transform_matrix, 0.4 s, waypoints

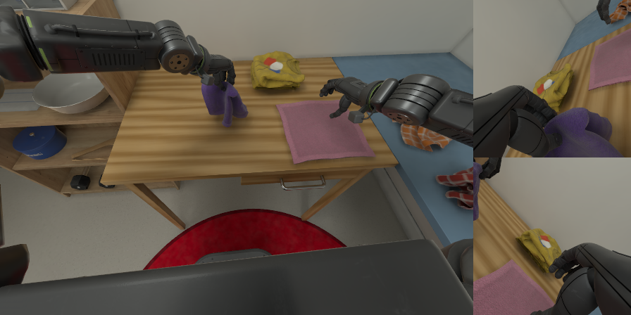R 498 -304 911, 34 7 -94, 92 18 35, 55, tips 13 5 104, 17 73 105, 4 73 105, -10 73 102, -23 74 92. L 588 -24 922, 13 -15 -98, -66 73 -20, 6, tips 10 -32 103, 19 -51 106, 4 -51 106, -11 -46 103, -23 -45 92. Base. Head -6 57. Camera 123 -8 1263, 54 -5 -84, -10 -100 0
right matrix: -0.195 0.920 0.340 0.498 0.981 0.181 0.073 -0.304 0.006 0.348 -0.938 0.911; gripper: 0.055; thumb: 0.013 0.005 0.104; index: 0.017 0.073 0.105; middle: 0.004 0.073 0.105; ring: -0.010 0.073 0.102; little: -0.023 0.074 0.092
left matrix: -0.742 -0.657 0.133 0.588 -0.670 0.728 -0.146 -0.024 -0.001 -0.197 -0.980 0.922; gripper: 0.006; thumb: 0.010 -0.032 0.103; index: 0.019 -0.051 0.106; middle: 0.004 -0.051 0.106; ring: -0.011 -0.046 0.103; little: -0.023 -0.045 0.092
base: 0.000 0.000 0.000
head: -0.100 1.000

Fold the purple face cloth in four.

right matrix: -0.195 0.920 0.340 0.498 0.981 0.181 0.074 -0.304 0.006 0.348 -0.937 0.911; little: -0.023 0.075 0.092
left matrix: -0.599 -0.779 0.187 0.592 -0.801 0.582 -0.143 -0.028 0.003 -0.235 -0.972 0.922; gripper: 0.000; thumb: 0.015 -0.052 0.095; index: 0.017 -0.036 0.100; middle: 0.004 -0.042 0.102; ring: -0.010 -0.043 0.102
head: -0.100 0.998
